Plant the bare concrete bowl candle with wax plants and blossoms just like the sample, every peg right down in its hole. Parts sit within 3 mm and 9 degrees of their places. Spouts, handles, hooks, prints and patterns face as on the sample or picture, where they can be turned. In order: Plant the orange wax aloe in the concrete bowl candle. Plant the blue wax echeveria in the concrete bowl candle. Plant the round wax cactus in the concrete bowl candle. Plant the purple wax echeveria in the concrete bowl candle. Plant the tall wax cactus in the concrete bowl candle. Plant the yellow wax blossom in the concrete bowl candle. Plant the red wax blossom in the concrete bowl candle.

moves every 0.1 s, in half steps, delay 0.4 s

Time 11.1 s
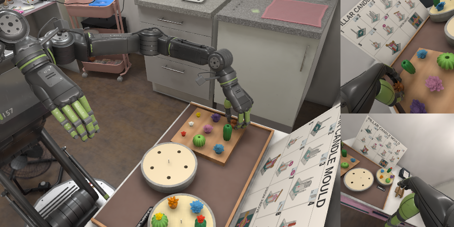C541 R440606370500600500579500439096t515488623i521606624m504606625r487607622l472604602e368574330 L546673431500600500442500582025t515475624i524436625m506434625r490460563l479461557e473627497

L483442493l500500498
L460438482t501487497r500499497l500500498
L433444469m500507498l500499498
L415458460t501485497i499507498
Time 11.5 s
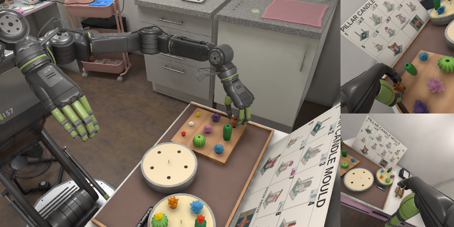C541 R440606370500600500579500439096t515488623i521606624m504606625r487607622l472604602e368574330 L546667431500600500442500582025t515475624i524437625m506434625r490460560l479460554e474625498

L406474456t501484496i499508498m500508498r499499499e493490521
L403488455t501483496l500499499e495490516
L403496455m500509497r500499499
L402500453r500498499
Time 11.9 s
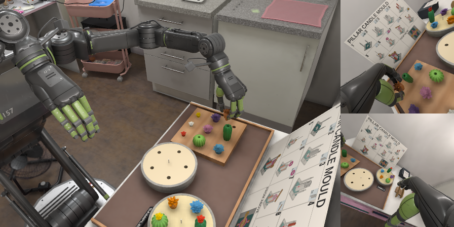C541 R440606370500600500579500439096t515488623i521606624m504606625r487607622l472604602e368574330 L533655425501600500442500582025t515475624i524437625m506434625r490459557l479459552e472622502

L402504453
L404504452
L404504452
L406504456501500502500
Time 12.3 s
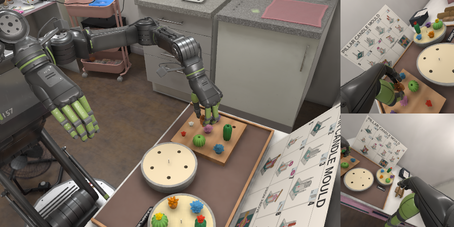C541 R440606370500600500579500439096t515488623i521606624m504606625r487607622l472604602e368574330 L513654415501600500442501582024t515475624i524437625m506434625r490458556l478458551e471621505

L411504457
L429502466
L451500478e507496474
L471498488
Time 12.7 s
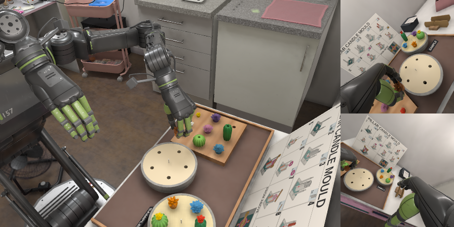C541 R440606370500600500579500439096t515488623i521606624m504606625r487607622l472604602e368574331 L492656405500600500442500582024t515475624i524437625m506434625r490457556l478458551e473622500

hold
hold
hold
hold
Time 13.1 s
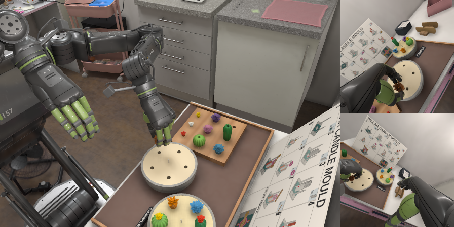C541 R440606370500600500579500439096t515488623i521606624m504606625r487607622l472604602e369574331 L481656399500600500442500581024t515475624i524437625m506434625r490457556l478458551e475622495

L502510499
L504522498
L502524499
L499520498
L497516499
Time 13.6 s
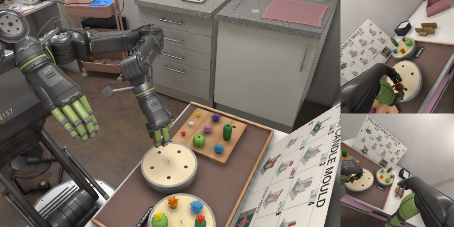C541 R440606370500600500579500439096t515488623i521606624m504606625r487607622l472604602e369574331 L481657399500600500442500582024t515475624i524437625m506434625r490457556l478458551e475622495

L497512499
L497510499
L497512499
L497516499
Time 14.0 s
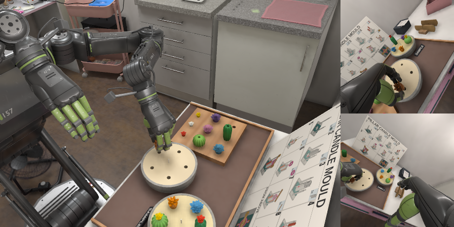C541 R440606370500600500579500439096t515488623i521606624m504606625r487607622l472604602e368574331 L482662399500600500442500582024t515475624i524437625m506434625r490457556l478458551e474625495

L497518499
L497510499
hold
hold
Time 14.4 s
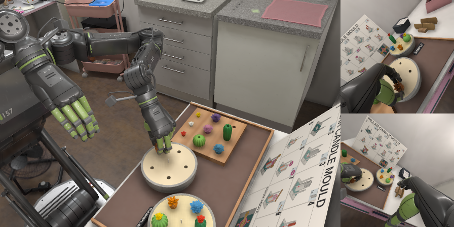C541 R440606370500600500579500439096t515488623i521606624m504606625r487607622l472604602e368574331 L482665399500600500442500582024t515475624i524437625m506434625r490457556l478458551e474626495

L498502501t500487497i499505499m500507498
L498500501t500496499i500502499m500502499
L498498501t500501500i500499500m500499500
L497494499t500503500i500497500m500497500
L498482501500502500500t500505500i500495500m500495500
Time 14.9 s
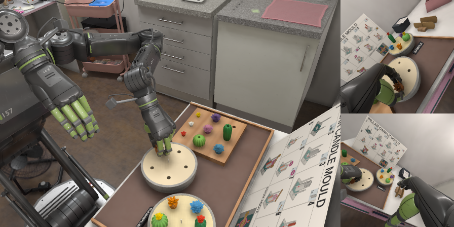C541 R440606370500600500579500439096t515488623i521606624m504606625r487607622l472604602e369574331 L482666399500600500442500582024t515475624i524437625m506435625r490457556l478458551e474626495

L503468501500504500500t500511500i500485500m500488500r500502504l500502504
L523460502500506500500t500507500i500488500m500490500r500501503l500501503
L547462505500508500500i499492500r500502507l501502505
L571472507499510498500r500501504
